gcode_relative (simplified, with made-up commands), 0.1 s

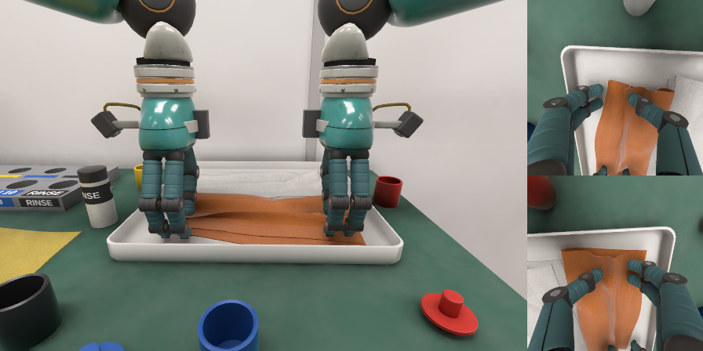R 484 -92 843, -2 -1 -100, -100 2 2, 33, tips 0 -26 145, 12 25 146, -12 25 146. L 480 105 843, -1 1 -100, 100 -3 -1, 34, tips 0 27 146, 12 -24 146, -12 -24 147. Base. Head 0 20. Camera 195 0 1002, 94 0 -34, 0 -100 0

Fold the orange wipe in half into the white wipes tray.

T1 G91 G1 X0.0 Y0.0 Z0.0 A0.0 B0.0 C0.0 S36.1
T2 G91 G1 X0.4 Y-0.1 Z0.3 A0.0 B0.0 C0.0 S39.0
